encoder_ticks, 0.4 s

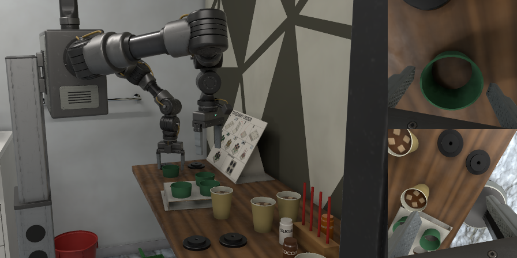R joints 107 51 -116 128 -73 1 43, 415 -330 287, 0 0 -100, -85 -53 0, 93. L joints 77 33 -124 85 -49 -7 17, 499 307 42, 0 0 -100, 81 -59 0, 102. Torso joints 888. Base. Camera -119 -1550 614, 36 91 -20, 93 -37 -1
3271,2624,725,3502,1212,2060,2538,93,2928,2420,640,3009,1491,1968,2237,102,888,0,0,2048

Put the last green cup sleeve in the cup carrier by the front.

3272,2625,725,3501,1212,2062,2537,93,2902,2427,673,2996,1482,1955,2214,102,887,0,0,2048
